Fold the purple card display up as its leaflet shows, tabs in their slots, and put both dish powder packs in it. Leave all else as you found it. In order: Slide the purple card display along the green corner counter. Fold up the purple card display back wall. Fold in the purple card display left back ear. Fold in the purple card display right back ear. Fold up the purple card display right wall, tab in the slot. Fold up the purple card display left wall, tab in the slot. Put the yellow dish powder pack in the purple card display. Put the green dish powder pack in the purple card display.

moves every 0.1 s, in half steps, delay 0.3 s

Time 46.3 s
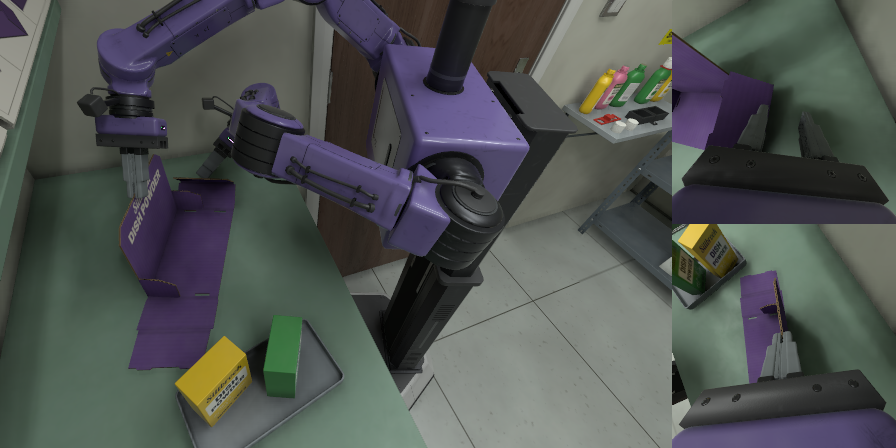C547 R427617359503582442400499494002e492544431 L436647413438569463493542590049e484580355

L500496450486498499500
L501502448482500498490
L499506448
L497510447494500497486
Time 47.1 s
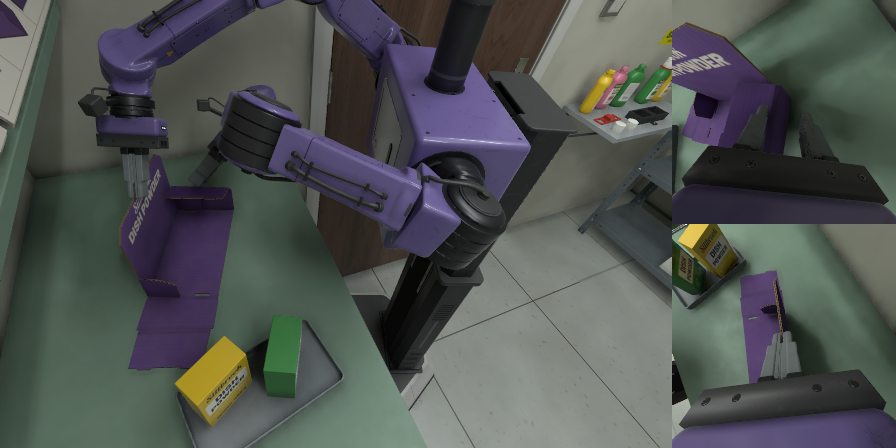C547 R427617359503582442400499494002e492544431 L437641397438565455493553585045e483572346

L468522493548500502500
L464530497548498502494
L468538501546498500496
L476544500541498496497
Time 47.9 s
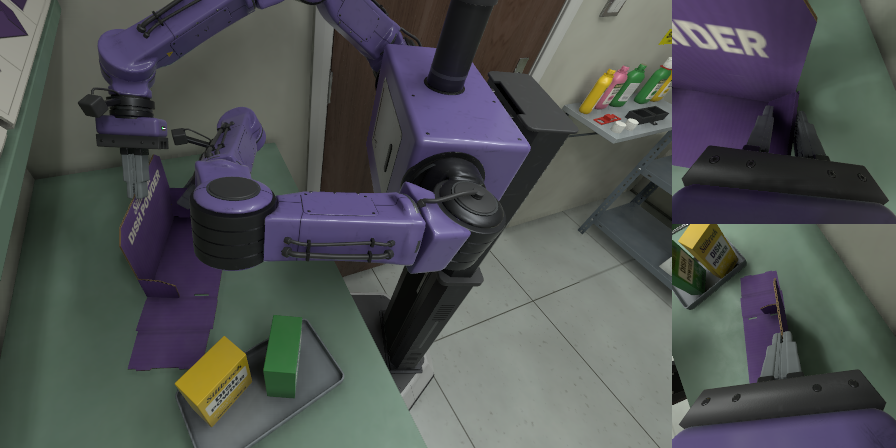C547 R427617359503582442400499493002e492544431 L431647389438577490492507599028e480583315

L495512508508498499500
L495510506510500499500
L496516504
L496524504506500499496
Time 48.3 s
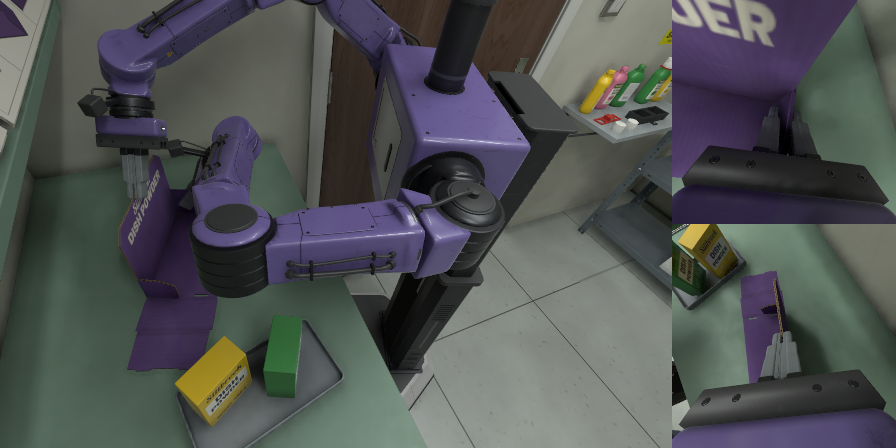C547 R427617358503581442400499494002e492544431 L431650391439579499493496600016e480588311

L496532502
L496540502
L496542500
L496542500
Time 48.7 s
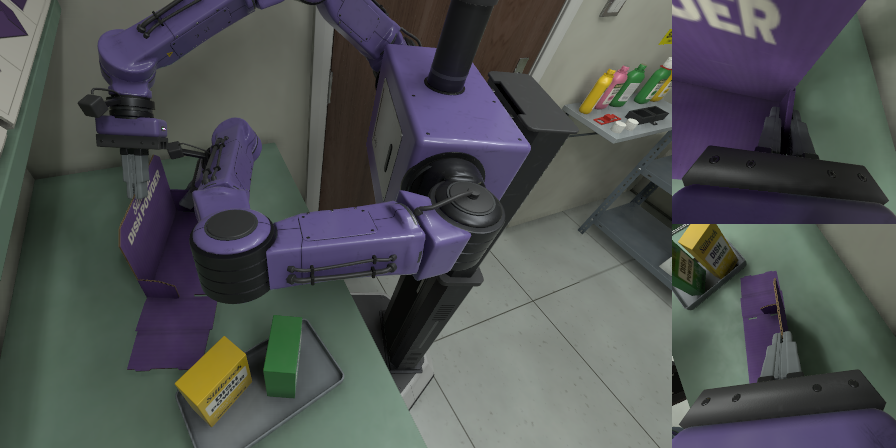C547 R427617358503581442400499494002e492544431 L431650391439579502492492599015e481589310

L494540499
hold
hold
L492530499501496506517
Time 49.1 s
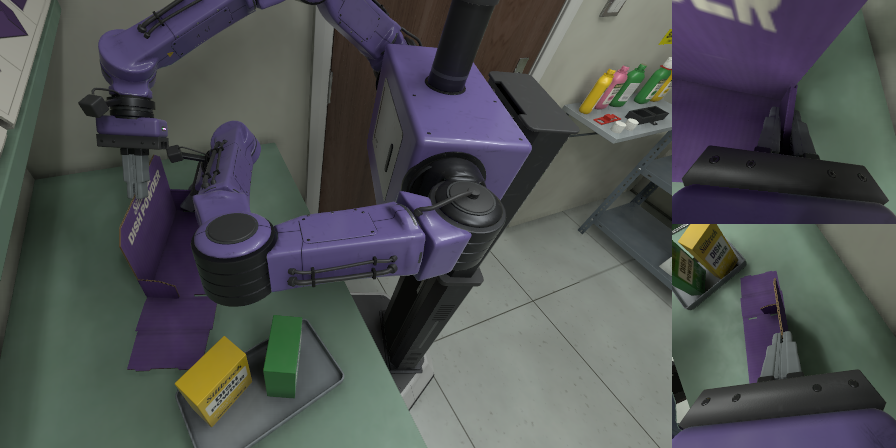C547 R427617359502581442400498494002e492544431 L431653392441580503493492599015e481591310

L492514499499496506500
L492496499497498508500
L492490499
hold
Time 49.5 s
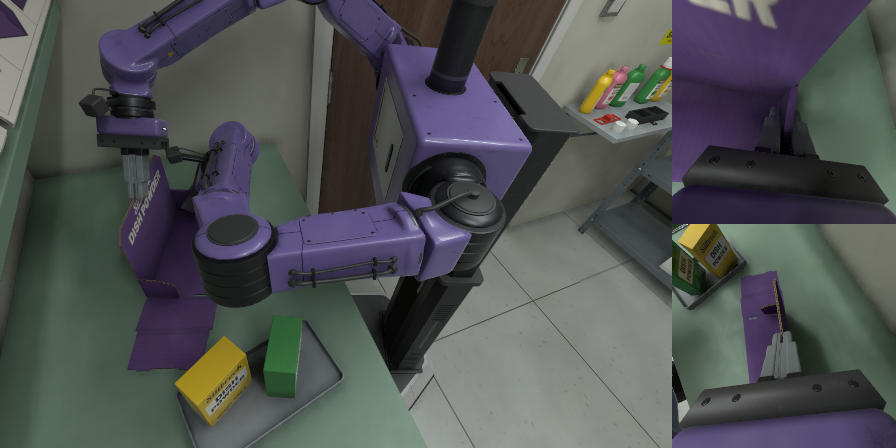C547 R427617359502581442400498494002e492544431 L431654391442581503493492599027e481591310

L494498501
hold
hold
hold
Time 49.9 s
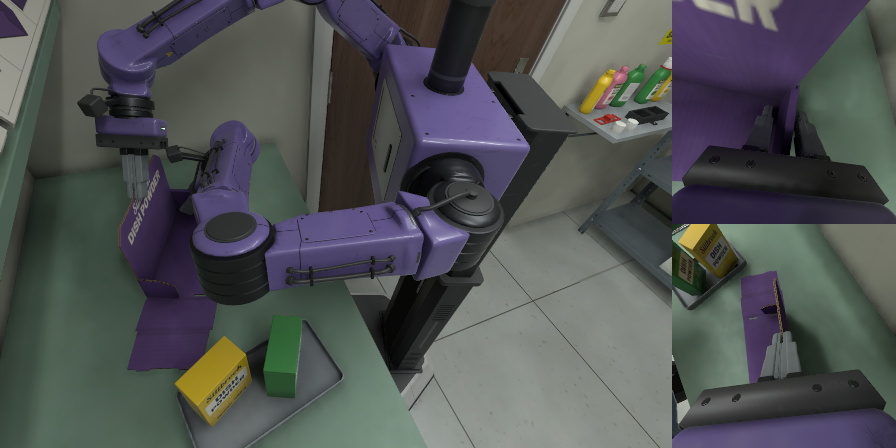C547 R427617359503581442400499493002e492544431 L431653391440580501493493599032e481590310

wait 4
L496504502
hold
hold
L506480503494500501500
L516452501490498505500
L526420500489498507500
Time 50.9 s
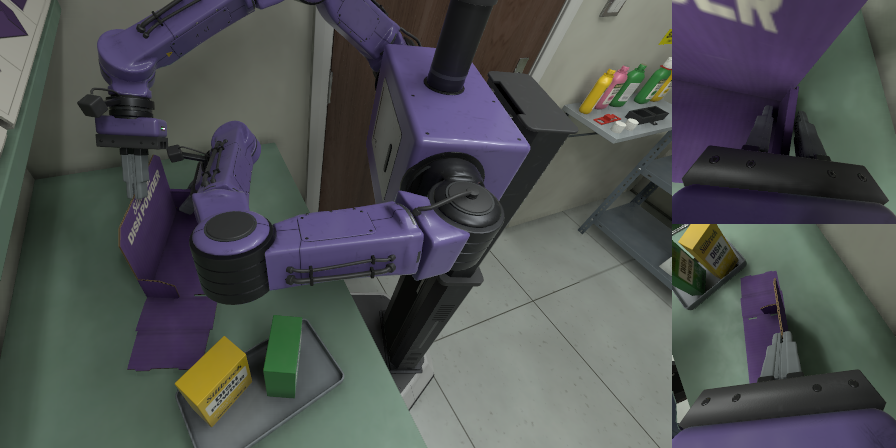C547 R427617359503581442400499493002e492544431 L431652391439580502493493599032e481590311

L533406491491500507494
L530424456494500503500
R499514506 L523456420494500501494
R500506504 L512486391
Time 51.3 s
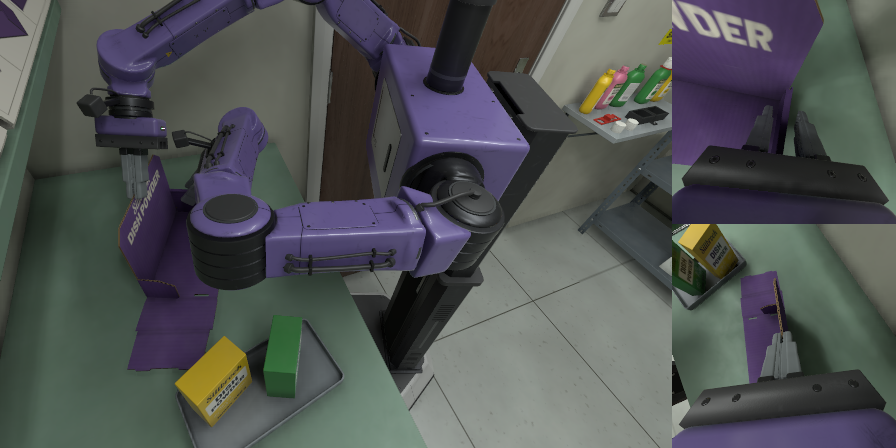C547 R427617359503581442400499493002e492544431 L434643391437578497492497600031e480584312

R499500506 L509502378498500500494
R498498520 L507508376
R499498538 L509508376500498500495
R497498556 L511508376
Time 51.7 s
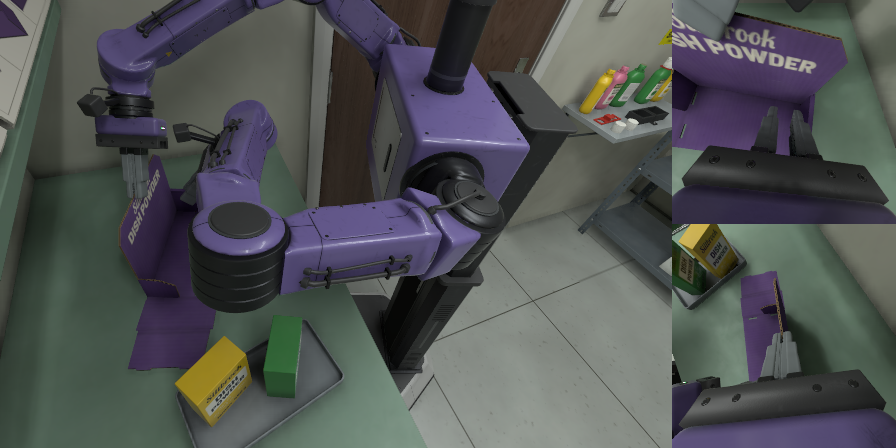C547 R427617359503581442400499493002e492544431 L438635377436576495493500600014e485577301

R498498566 L511508378
R496500572 L510508382
R496500572 L508508390500500498492
R496502566 L508506414
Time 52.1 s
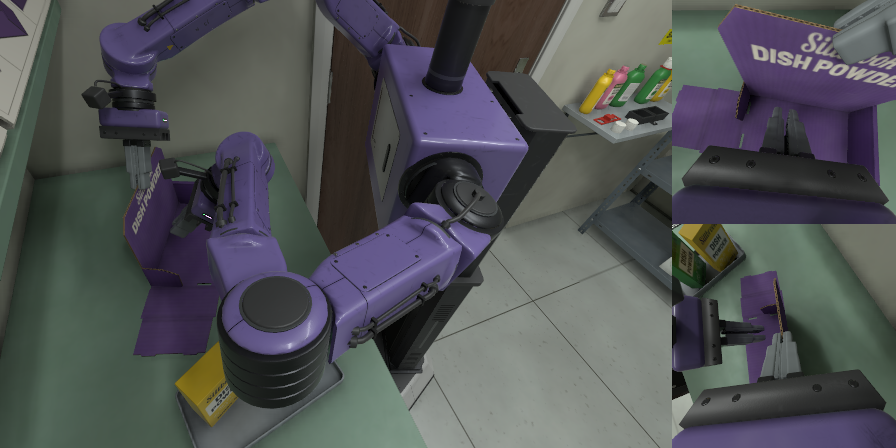C547 R426617366504582443400499493002e493542434 L440636355435576495492499600008e496578281

R497502556 L505504440
R497508536 L503502470
R498516518
R500516504
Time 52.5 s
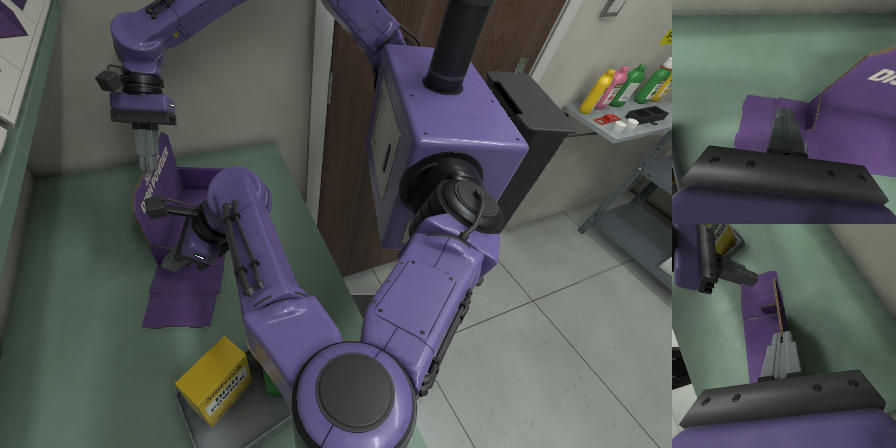C547 R425617378504582443400500493002e493539442 L441637337436577496493499600000e513581266

hold
L498502500
hold
hold
